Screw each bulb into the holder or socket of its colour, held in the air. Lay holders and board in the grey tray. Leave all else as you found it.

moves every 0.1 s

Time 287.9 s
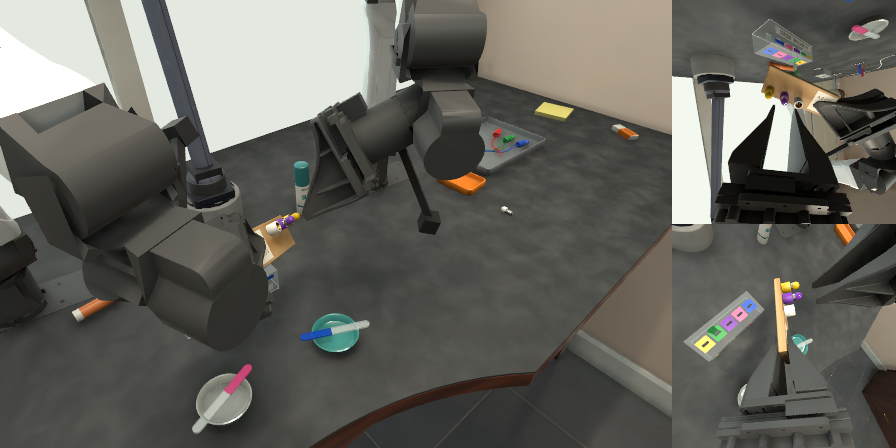C538 R479581343539570560585448505008 L491578355412548493492471405023

L549509514515479489500
L555514519518473487500
L557517521520469487500
L556518524521466488500
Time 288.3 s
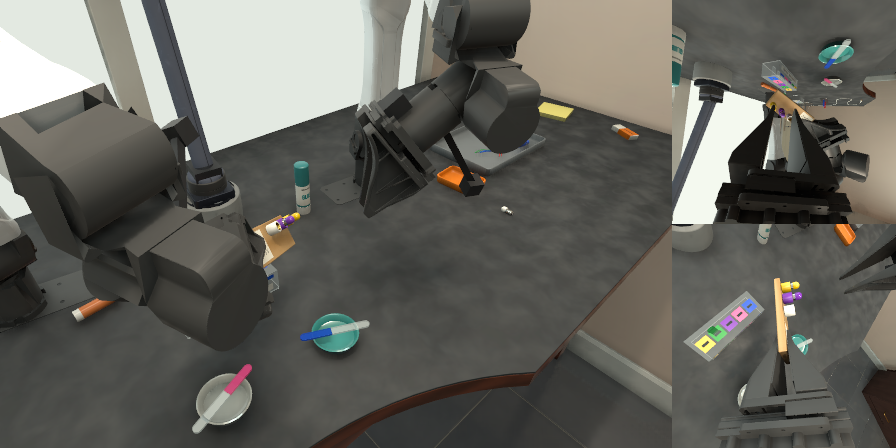C538 R479581343539570560585448505008 L511583361426564479521491403023

L554517525521465489500
L553516526520464490500
L552516527520463491500
L552515529519462492500
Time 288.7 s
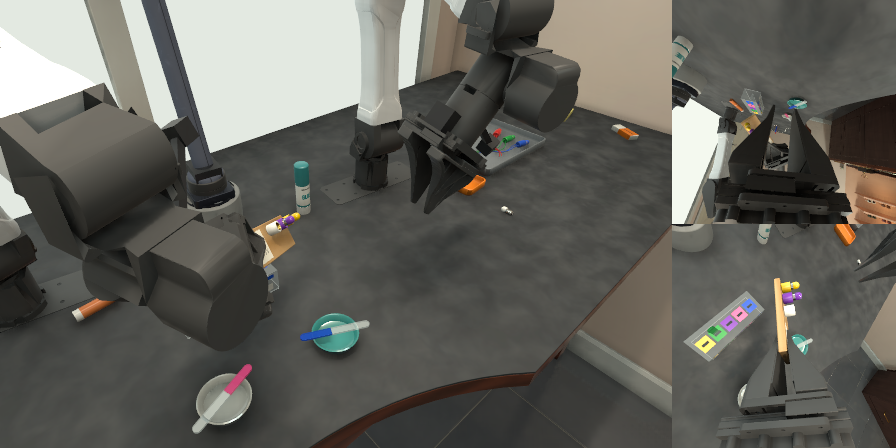C538 R479581343539570559585448505008 L531589371449580468563510423023

L550514530518462492500
L549514531518461492500
L548514532517460493500
L547513534516460494500
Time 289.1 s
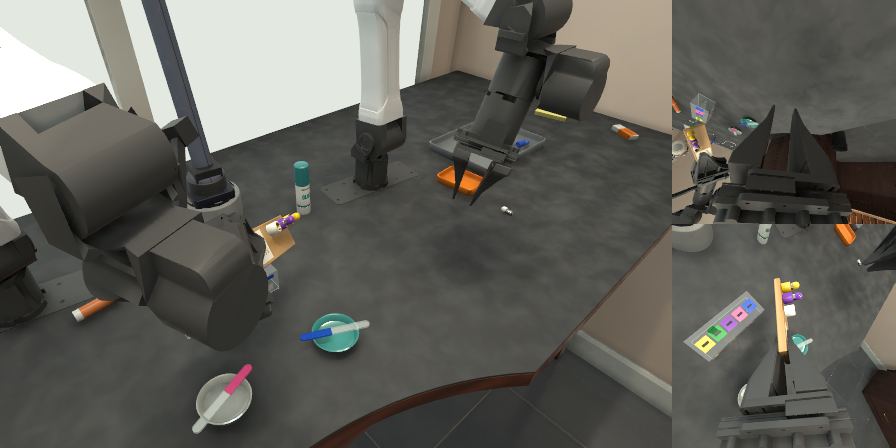C538 R479581343539570559585448505008 L550594382474591469593515466023

L545512535515459494500
L543513536515459494500
L541514536514459494500
L539519536513459494500
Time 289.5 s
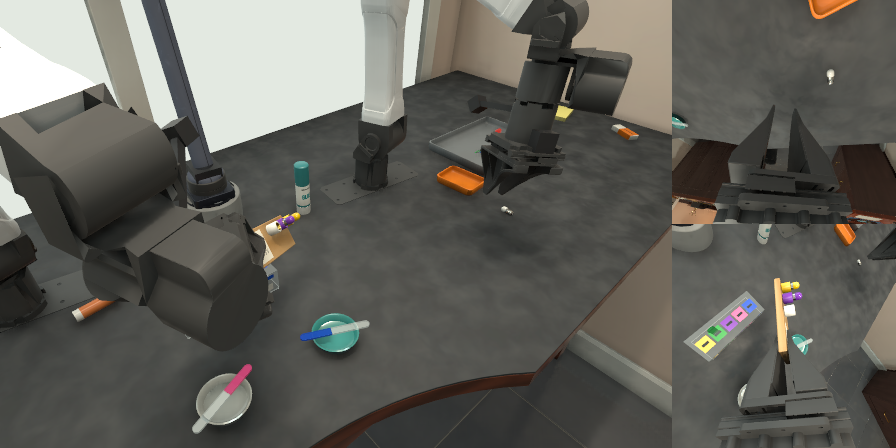C538 R479581343540570559585448505008 L567599395496598479598508520023

L535524533512462494500
L524526522508474496500
L512524511504487498500
L504516504
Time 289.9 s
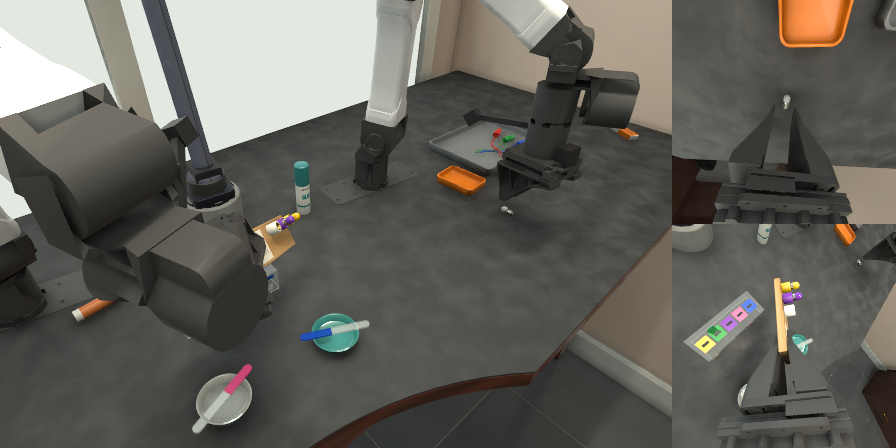C538 R479581343540570559585447505008 L577608404508599491584498554023

hold
hold
hold
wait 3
L500504501
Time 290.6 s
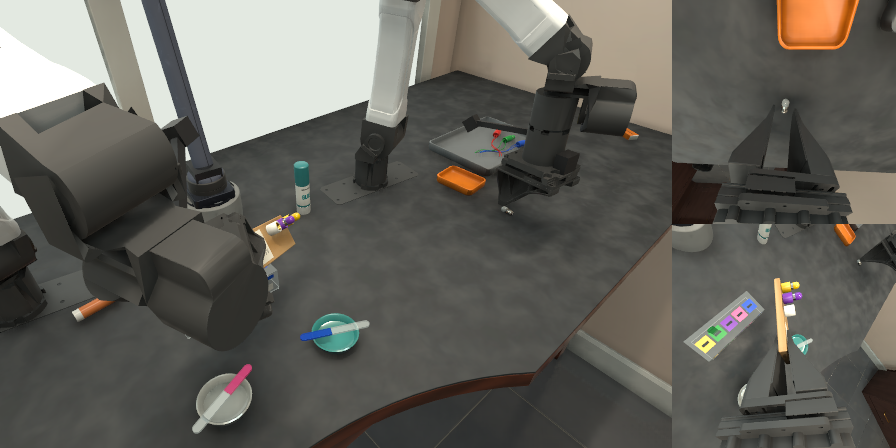C538 R479581343540570559585447505008 L577610404508599491584498554023

L501507501500499499500
L501510501
L501511501
L500510500
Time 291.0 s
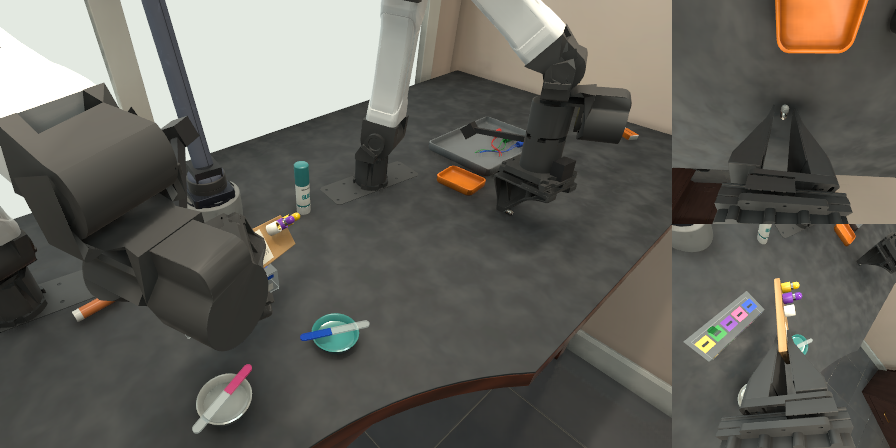C538 R479581343540570559585447505008 L577614404509599491584498555023

L500507500
hold
hold
hold
L501501501500500500484
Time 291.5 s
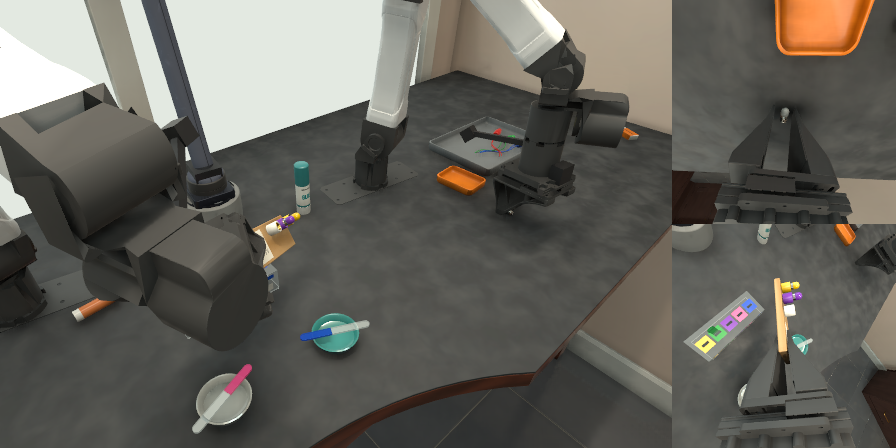C538 R479581343540570559585447505008 L577615404509599491584498555023

hold
L501501500501500500500
hold
hold
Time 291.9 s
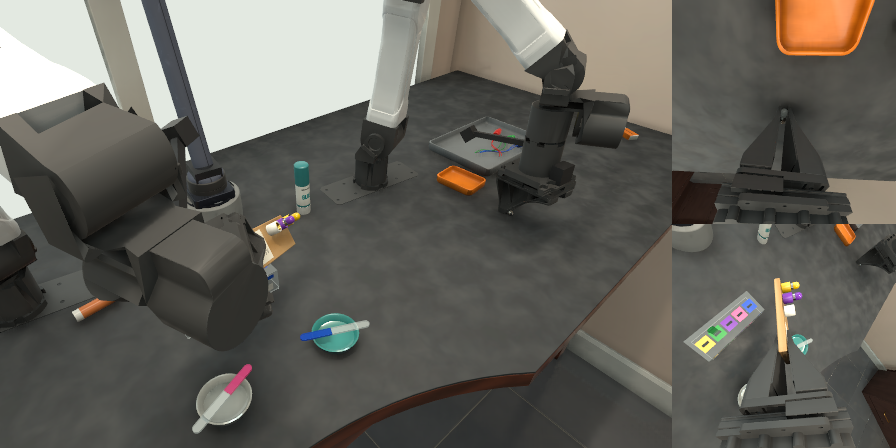C538 R479581343540570559585447505008 L577615404508599491583498555009

L501500501500500500497
hold
hold
L500492501
L499481500501501499500
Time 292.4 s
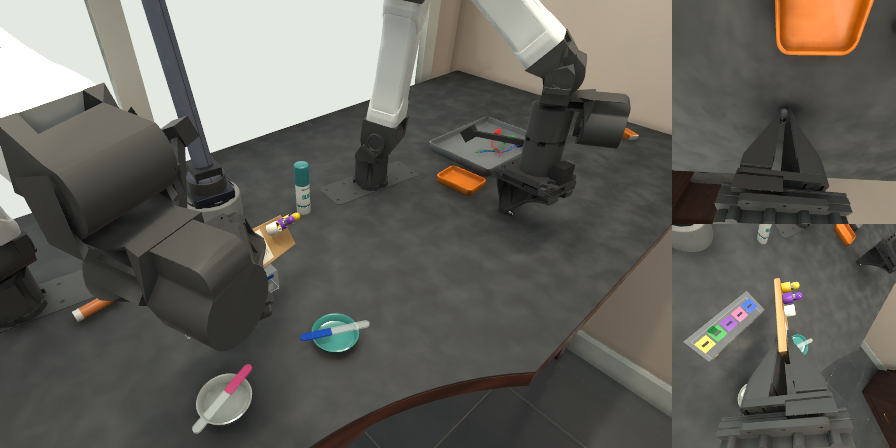C538 R479581343540570559585447505008 L577614405508599491583498555009

L493466494503507498500
L486457487505514496500
L478459478507522494500
L472468472509527492500
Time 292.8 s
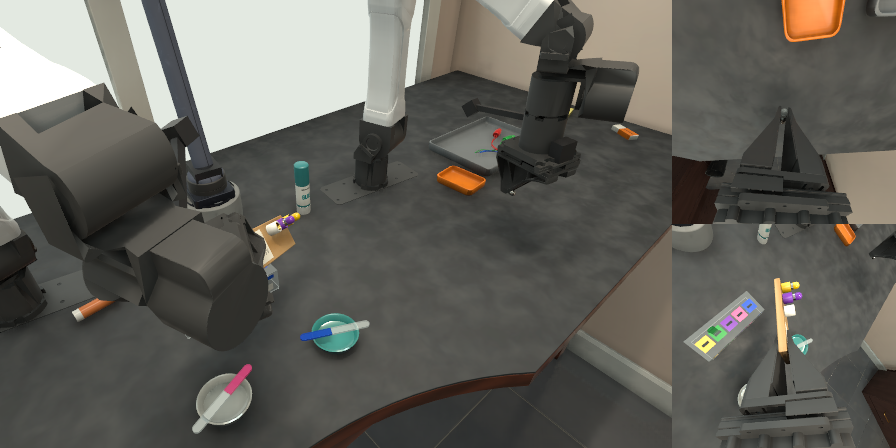C538 R479581343540570559585447505008 L572600400512599495591492541009

L469476469510530490500
L468482469509531489500
L467486469508531489500
L467488469507530489500
